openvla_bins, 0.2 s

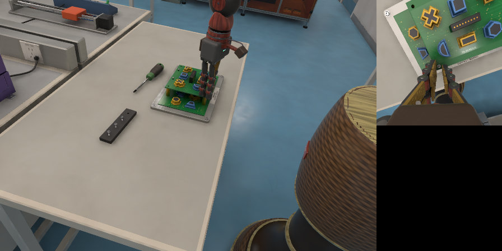R 64 -113 850, -11 75 65, 57 -49 66, 13. Camera 531, 11 -75 -65

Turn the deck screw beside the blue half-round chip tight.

128 128 128 128 127 127 0
